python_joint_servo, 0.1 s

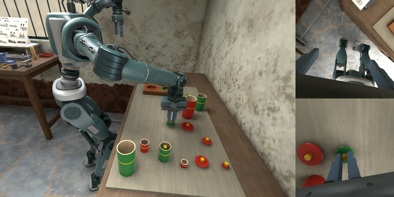R joints 91 88 -113 100 -94 69 -53, 355 -500 862, 0 -1 -100, -91 42 0, 12. L joints 127 48 -93 123 -56 97 -104, 313 163 1160, 0 0 -100, 0 -100 0, 110. Torso joints 414. Base. Camera -18 -962 1321, 40 76 -51, 90 -44 4
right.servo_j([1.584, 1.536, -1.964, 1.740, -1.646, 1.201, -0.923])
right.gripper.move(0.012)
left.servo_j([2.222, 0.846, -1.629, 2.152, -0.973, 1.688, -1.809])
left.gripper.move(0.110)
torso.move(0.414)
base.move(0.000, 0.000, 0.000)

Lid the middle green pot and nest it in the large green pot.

right.servo_j([1.610, 1.578, -1.928, 1.762, -1.642, 1.262, -0.945])
right.gripper.move(0.000)
